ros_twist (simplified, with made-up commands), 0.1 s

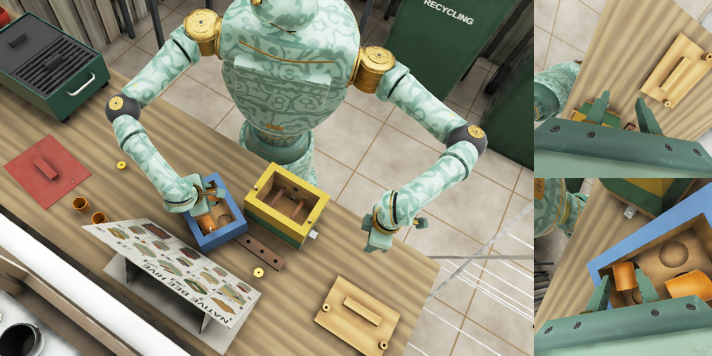R 456 -138 66, -47 19 -86, 80 49 -33, 43. L 524 330 183, -1 1 -100, 100 -5 -1, 46. Base. Camera 940 78 1175, -47 -5 -88, -22 97 7

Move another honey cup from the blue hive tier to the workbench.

right_twist: {linear: {x: -0.025, y: 0.010, z: -0.053}, angular: {x: 0.00, y: 0.00, z: 0.00}}
right_gripper: {position: 0.043}
left_twist: {linear: {x: 0.000, y: 0.000, z: 0.000}, angular: {x: 0.00, y: 0.00, z: 0.00}}
left_gripper: {position: 0.046}
cmd_vel: {linear: {x: 0.000, y: 0.000}, angular: {z: 0.00}}
